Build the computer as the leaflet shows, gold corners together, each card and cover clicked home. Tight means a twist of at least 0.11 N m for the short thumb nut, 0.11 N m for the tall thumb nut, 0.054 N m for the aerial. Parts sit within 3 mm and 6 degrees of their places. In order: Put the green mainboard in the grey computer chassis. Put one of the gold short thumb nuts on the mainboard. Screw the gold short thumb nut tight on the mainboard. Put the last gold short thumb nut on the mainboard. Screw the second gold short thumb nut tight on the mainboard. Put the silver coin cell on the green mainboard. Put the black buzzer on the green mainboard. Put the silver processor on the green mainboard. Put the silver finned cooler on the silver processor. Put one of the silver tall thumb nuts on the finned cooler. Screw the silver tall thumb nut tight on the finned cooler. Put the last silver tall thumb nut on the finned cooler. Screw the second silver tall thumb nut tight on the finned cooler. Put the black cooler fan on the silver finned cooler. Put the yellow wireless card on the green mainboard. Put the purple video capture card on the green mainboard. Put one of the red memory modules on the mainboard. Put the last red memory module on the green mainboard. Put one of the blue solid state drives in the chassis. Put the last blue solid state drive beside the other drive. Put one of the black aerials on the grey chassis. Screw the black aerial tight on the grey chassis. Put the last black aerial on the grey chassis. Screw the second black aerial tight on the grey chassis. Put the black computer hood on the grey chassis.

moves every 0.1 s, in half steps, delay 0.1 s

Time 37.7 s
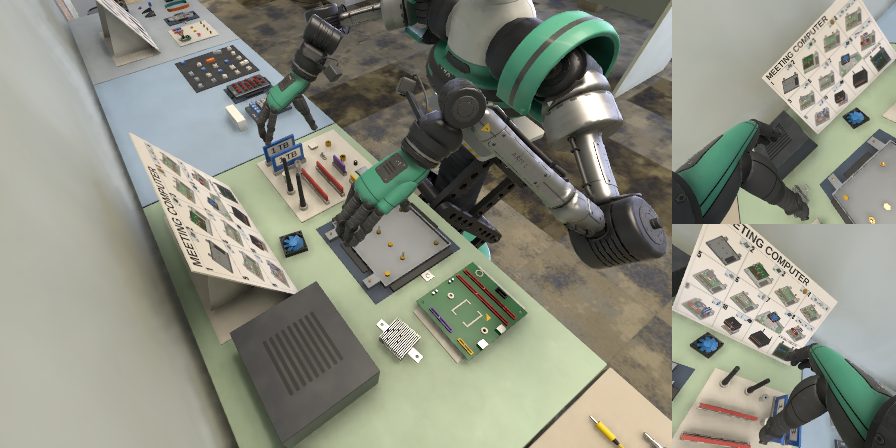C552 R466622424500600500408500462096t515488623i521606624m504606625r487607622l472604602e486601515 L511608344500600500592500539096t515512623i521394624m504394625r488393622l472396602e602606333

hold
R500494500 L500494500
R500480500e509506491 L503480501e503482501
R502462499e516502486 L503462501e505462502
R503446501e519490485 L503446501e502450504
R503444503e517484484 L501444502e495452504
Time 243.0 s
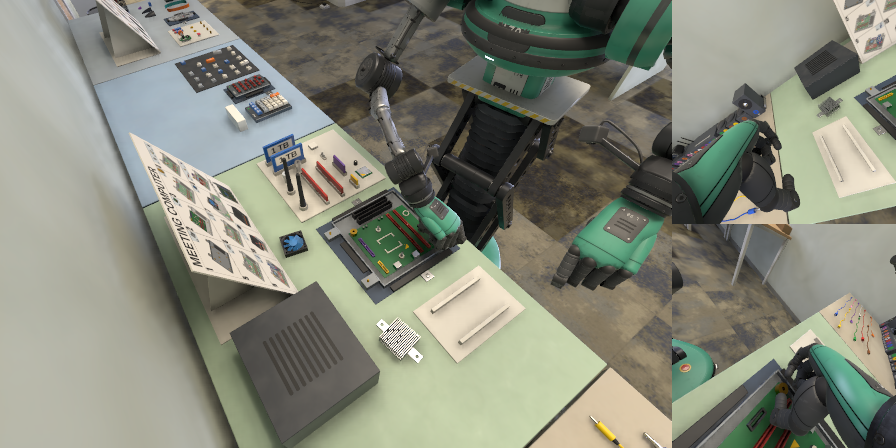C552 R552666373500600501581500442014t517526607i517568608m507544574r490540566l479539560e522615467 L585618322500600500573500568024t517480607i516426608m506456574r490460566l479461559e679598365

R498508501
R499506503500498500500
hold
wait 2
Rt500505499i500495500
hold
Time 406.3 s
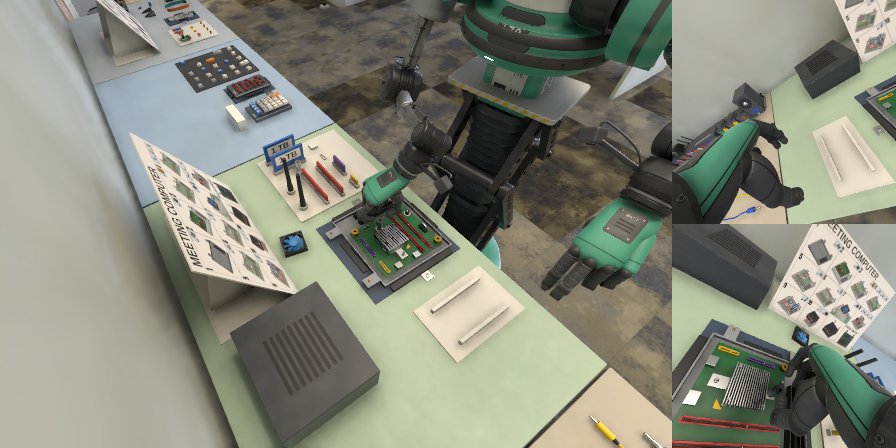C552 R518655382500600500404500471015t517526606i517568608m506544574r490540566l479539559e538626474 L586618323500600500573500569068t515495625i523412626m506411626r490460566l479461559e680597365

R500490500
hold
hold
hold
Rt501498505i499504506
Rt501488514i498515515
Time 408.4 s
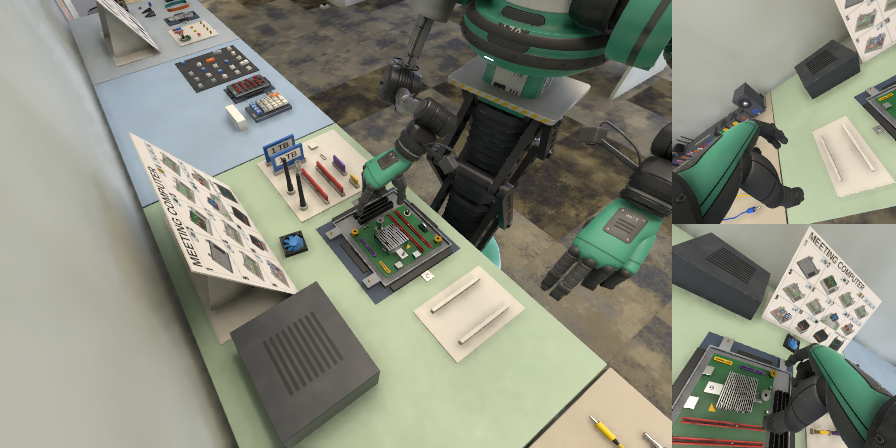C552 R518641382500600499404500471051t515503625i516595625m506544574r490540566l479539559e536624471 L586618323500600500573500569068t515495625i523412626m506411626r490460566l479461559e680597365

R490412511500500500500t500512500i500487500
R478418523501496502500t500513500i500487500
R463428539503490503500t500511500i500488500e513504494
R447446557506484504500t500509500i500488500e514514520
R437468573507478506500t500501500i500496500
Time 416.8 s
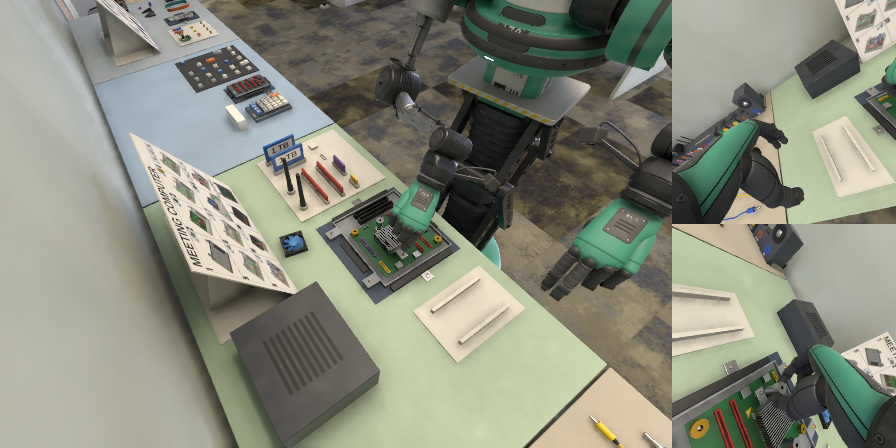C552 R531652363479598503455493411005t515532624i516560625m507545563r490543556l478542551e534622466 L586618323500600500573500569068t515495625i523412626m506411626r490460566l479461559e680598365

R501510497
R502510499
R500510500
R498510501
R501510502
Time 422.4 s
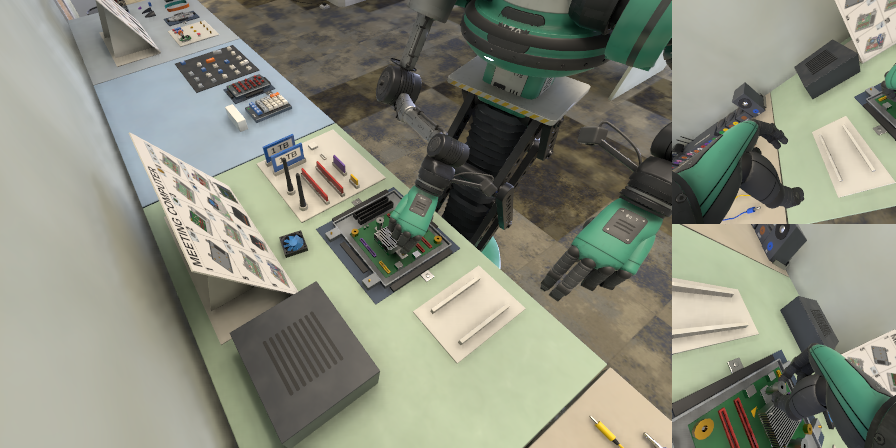C552 R531656363480598504454495411005t516533624i516560625m507545563r490543556l478542551e535622466 L585618323500600500573500569068t515495625i523412626m506411626r490460566l479461559e680598365

R500500500t500510497
R500504500498500501500
R503510501
R503512501
hold
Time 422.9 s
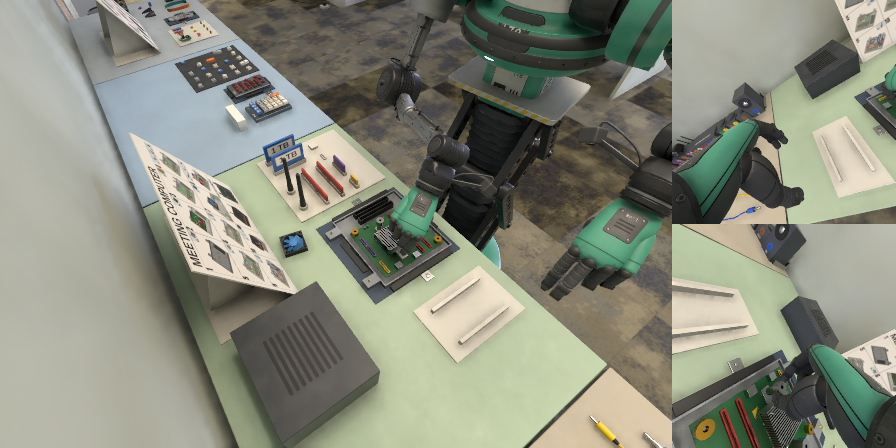C552 R531657363480598503454494411005t516533624i516560625m507545563r490543556l478542551e535623467 L586618323500600500573500569068t516495625i523412626m506411626r490460566l479461559e680598365

R500498500
hold
hold
hold
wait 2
R499498498499500487500
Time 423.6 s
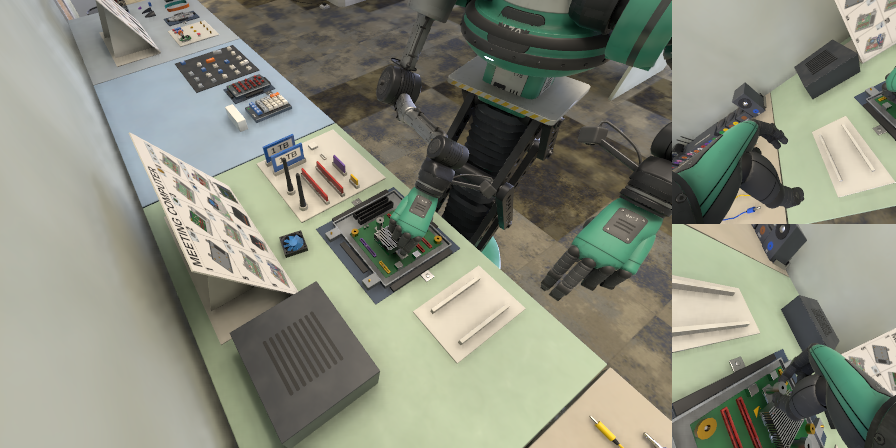C552 R531657363480598503454494411005t515532624i516560625m507545563r490543556l478542551e535623467 L586618323500600500573500569068t515495625i523412626m506411626r490460566l479461559e680598365

R497498499495500476500
R496498500496500471500
R496498500495500474500
R497498499497500484500
hold
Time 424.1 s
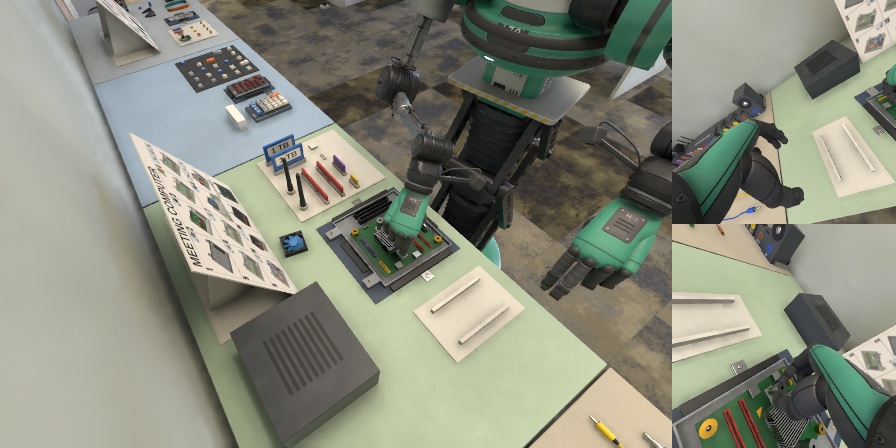C552 R531657363498600500454499411005t515532624i516560625m507545563r490543556l478542551e535623469 L585618323500600500573500569068t516495625i523412626m506411626r490460566l479461559e680598365

hold
Rt501510497m500500501
Rt500500499i500501499m500500502r500499501l500500501
R502500499t500495500i501505500m500500503r500499502l500499502
Rt496496500i503504500r500499503
Rt492500500i508501500m500500502l501499502
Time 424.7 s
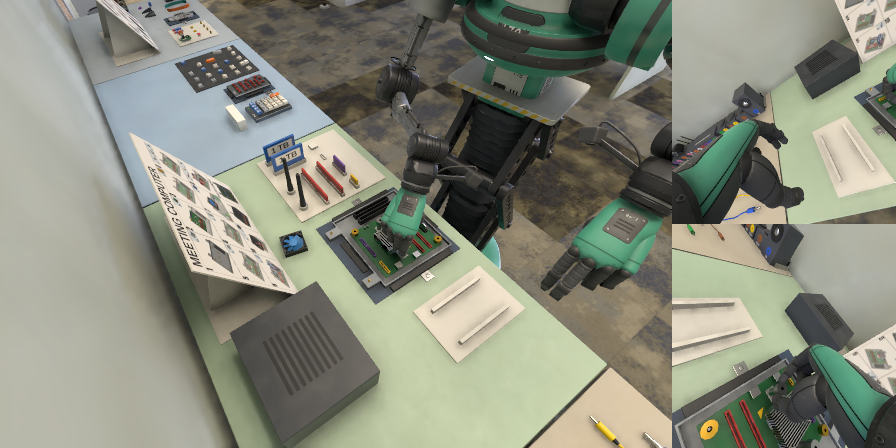C552 R531657363500600500454500411010t514529624i517563625m507545565r490542557l478541552e534623469 L586618323500600500573500569068t516495625i523412626m506411626r490460566l479461559e680598365

Rt488504500i511496500m500500502r500500502l501500502
Rt489507500i510494500
Rt495507500i504493500m500500502r500500501
Rt504509500i498491499r500500501l500500501
Rt509511499i494489497
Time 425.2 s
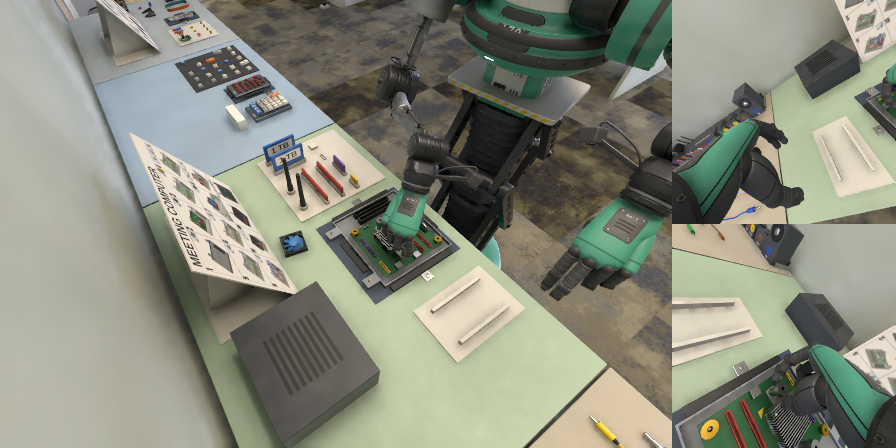C552 R531657363500600500454500411001t501535624i529557625m507545568r490542560l478541554e535623469 L586618323500600500573500569068t515495625i523412626m506411626r490460566l479461559e680598365

Rt511507499r500500501
Ri496494498
Rt510506499
Rt510507498i496494497m500500501
Rt510508498i495494497
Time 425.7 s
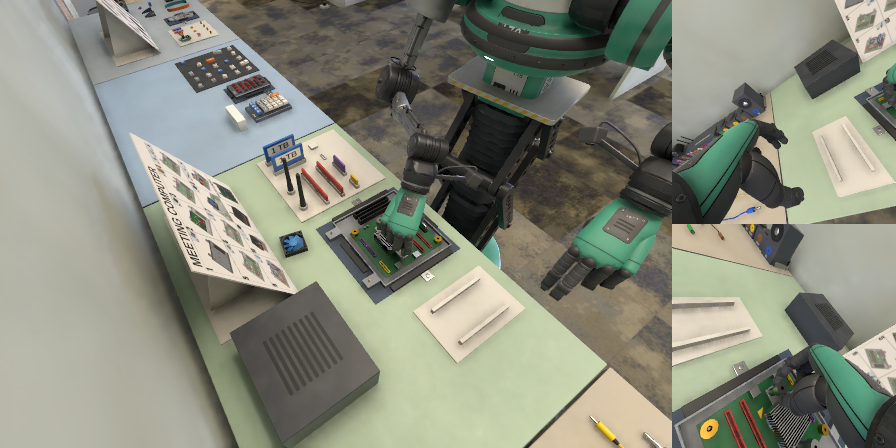C552 R531657363500600500454500411000t505535624i525555625m507545568r490542561l478541555e534623469 L585618323500600500573500569068t515495625i523412626m506411626r490460566l479461559e680598365

Rt511509497i495493496l501500501
Rt511510497i496492497
Rt511511496i497491496
hold
Rt505500500i498501500
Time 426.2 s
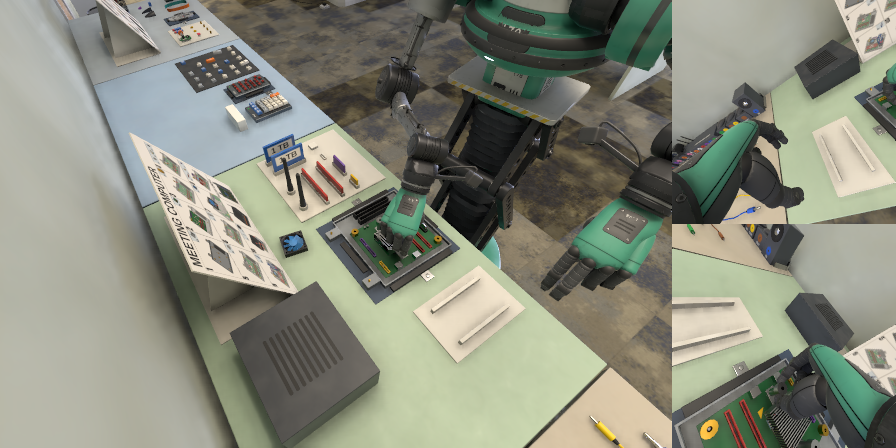C552 R531657363500600500454500411005t512532624i517559625m507545569r490542561l479541556e534623469 L586618323500600500573500569068t515495625i523412626m506411626r490460566l479461559e680598365

Rt503498500i498503500
Rt503496500i499505500
Rt500497500i501504500
Rt494499500i506502500
Rt488503500i510497500r500500501
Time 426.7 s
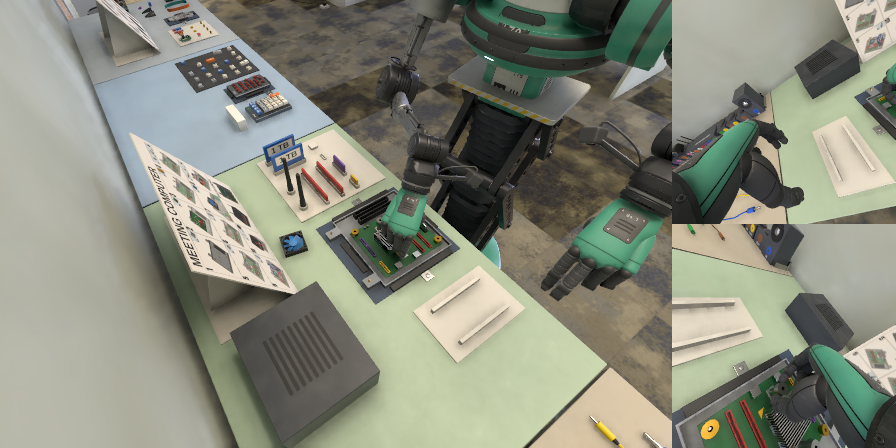C552 R531657363500600500454500411011t515528624i516564625m507545569r490542561l479541556e534623469 L586618323500600500573500569068t515495625i523412626m506411626r490460566l479461559e680598365

Rt487506500i512494500
Rt492507499i508493499
Rt500509499i501492499
Rt506510499i495490498
Rt509511499i494489497
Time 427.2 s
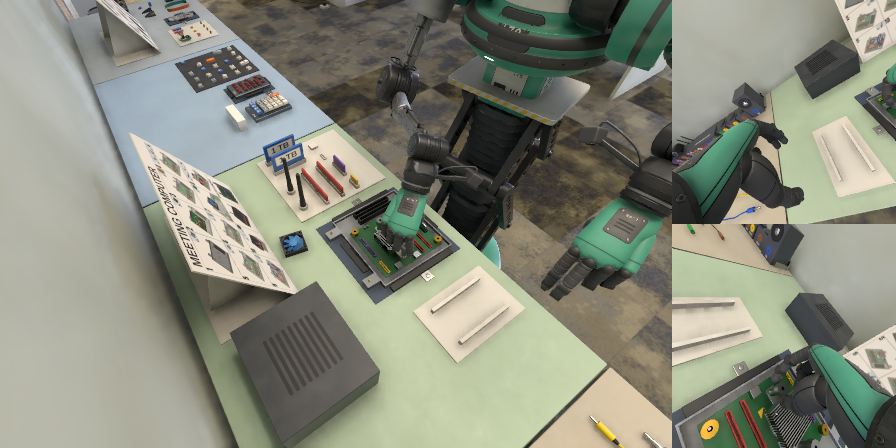C552 R531657363500600500454500411000t503535624i528555625m507545569r490542562l479541556e534623469 L586618323500600500573500569068t516495625i523412626m506411626r490460566l479461559e680598365

Rt510507500i496493498
Rt509507499i496494497
Rt510507498
R500500500t510508498i495494497
Rt511508497i495493497
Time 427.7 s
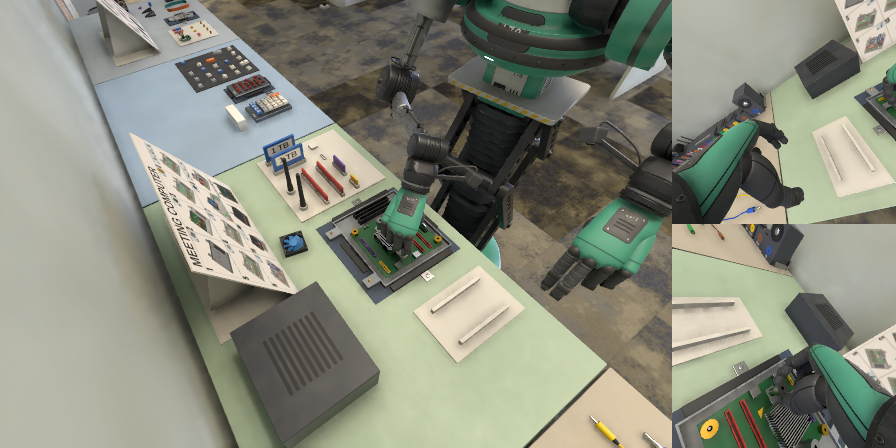C552 R531657363500600500454500411000t505535624i524555625m507545569r490542562l479541556e534623469 L586618323500600500573500569068t515495625i523412626m506411626r490460566l479461559e680598365

Rt511509497
Rt511510496i496491496
Rt510511496
hold
Rt503500500i498502500
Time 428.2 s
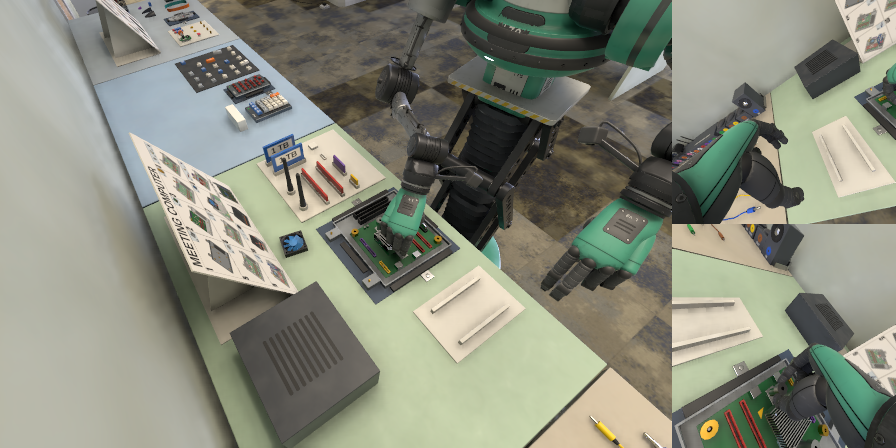C552 R531657363500600500454500411006t514531624i516559625m507545569r490542562l479541556e534623469 L586618323500600500573500569068t515495625i523412626m506411626r490460566l479461559e680598365

Rt501497500i499505500
Rt499496500
Rt496498500i504503500
Rt490501500i509499500
Rt487505500i512495500
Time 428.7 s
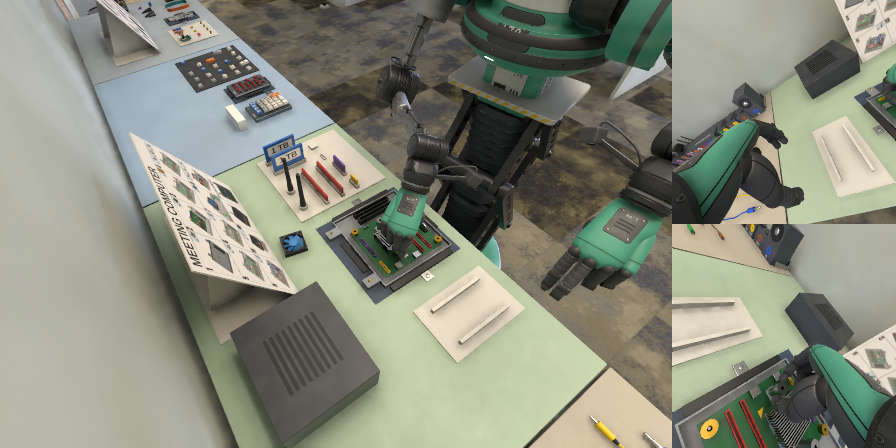C552 R531657363500600500454500411011t513528624i518564625m507545569r490542562l479541556e534623469 L586618323500600500573500569068t515495625i523412626m506411626r490460566l479461559e680598365

Rt489507500i510493500
Rt496508499i503493499
Rt504510499i497491498
Rt509511499i494489497
Rt511507500i496492498
